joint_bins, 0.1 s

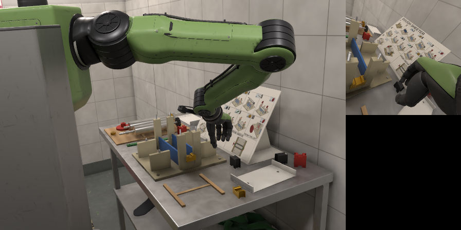R joints -44 88 129 -53 104, 389 -389 135, 17 -2 -98, 91 -37 17, 32, tips 15 23 124, 21 70 125, 4 70 125, -13 71 122. Torso joints 820. Base. Camera -625 -407 533, 95 16 -28, 14 -99 -6

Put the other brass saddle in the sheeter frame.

128 119 130 117 128 85 128 128 128 128 128 128 128 128 128 128 128 128 128 128 128 128
